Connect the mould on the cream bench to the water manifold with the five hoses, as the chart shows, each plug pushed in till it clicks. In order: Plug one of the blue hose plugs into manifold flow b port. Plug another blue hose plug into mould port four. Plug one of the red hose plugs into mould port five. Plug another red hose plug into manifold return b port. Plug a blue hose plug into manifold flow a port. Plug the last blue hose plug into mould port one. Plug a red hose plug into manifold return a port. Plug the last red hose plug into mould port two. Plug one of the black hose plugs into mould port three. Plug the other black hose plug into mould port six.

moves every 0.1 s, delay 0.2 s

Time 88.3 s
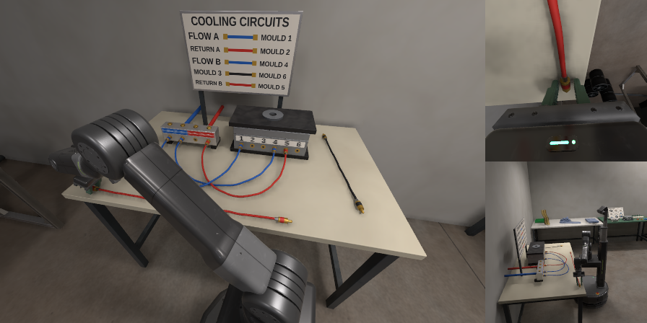C540 R350642373451587509481500402018e445549317

R501497500
R503488501
R506478503500502500500
R516470510500507500500
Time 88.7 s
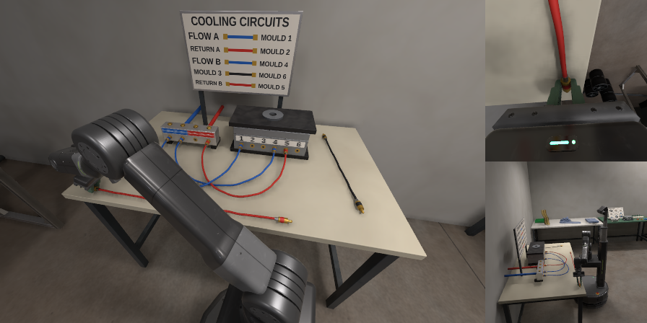C540 R350640373451587509481500402017e446548317

R525468516500513500500
R530470520500516500500
R531476521500518500500
R533484521500519500500
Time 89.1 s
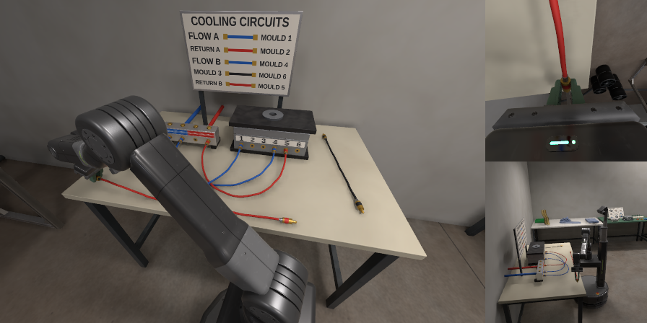C540 R359628379453587517465499406017e453540315

R535490522500518500500
R536495523500518499500
R536497523501519499500
R537499523501519499500
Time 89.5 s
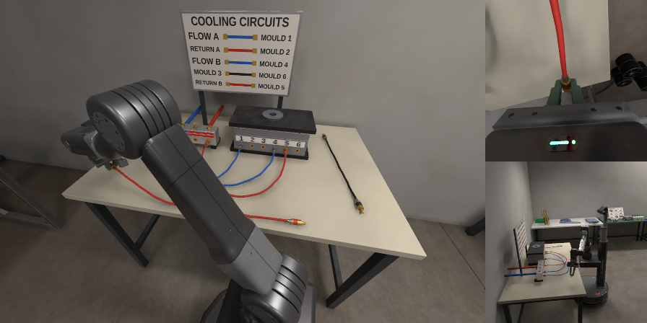C540 R373623388460587529441499419017e461534315

R538499523500518500500
R538499523500518500500
R537499522500519500500
R537499522500519500500
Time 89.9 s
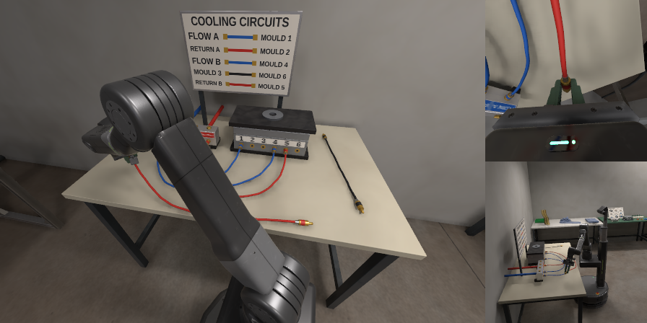C540 R389623398469587539421500438017e466532316

R537500522500518499500
R537499522500518499500
R537499522500519500500
R538499522501519500500
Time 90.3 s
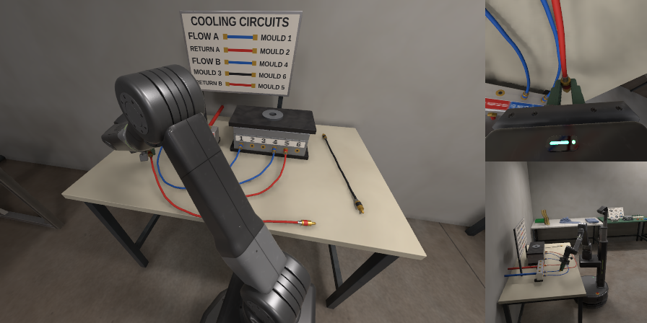C540 R405623408481587545408500462017e470531319

R538499521501518500500
R538499521500518500500
R538500521500518499500
R536503522500518499500
